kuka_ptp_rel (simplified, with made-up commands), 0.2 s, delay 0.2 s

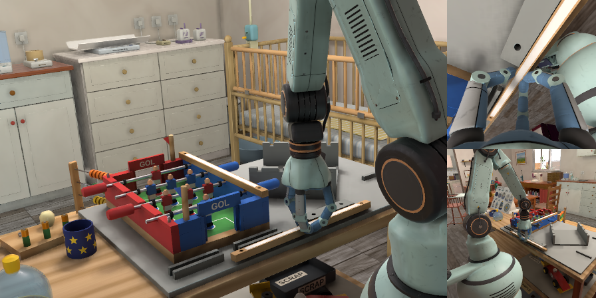R joints 90 14 143 25 26 150, -29 -295 28, 0 2 -100, -13 99 2, 9, tips 0 -19 145, 6 8 141, -6 8 141. Torso joints 163. Base. Camera 519 505 489, -41 -87 -29, -89 44 -7

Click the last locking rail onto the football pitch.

PTP_REL {A1 -0.99, A2 -5.00, A3 -4.51, A4 -4.14, A5 8.73, A6 1.53}
GRIP(0.0)
